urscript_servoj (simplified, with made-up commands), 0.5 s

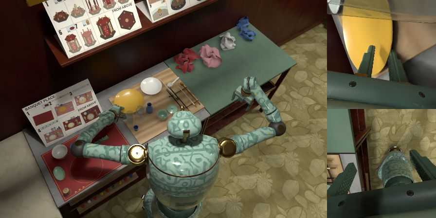R joints 136 80 -91 112 -136 151 -158, 413 -415 233, 2 0 -100, -76 -66 -1, 99. L joints 118 83 -123 117 81 -25 -75, 553 336 37, 65 -39 -65, -56 34 -76, 25. Torso joints 195. Base. Camera -459 209 1627, 53 -9 -84, -11 -99 3
right: servoj([2.3809, 1.4003, -1.5957, 1.9628, -2.3796, 2.6396, -2.7596])
right: rq_move(27)
left: servoj([2.0627, 1.4485, -2.1513, 2.0393, 1.4204, -0.4446, -1.3078])
left: rq_move(198)
set_torso([0.195])
set_base([0.000, 0.000, 0.0000])

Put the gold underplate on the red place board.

left: servoj([2.0560, 1.4484, -2.1510, 2.0421, 1.3930, -0.4314, -1.2928])
left: rq_move(255)
set_base([0.000, 0.000, -0.0004])
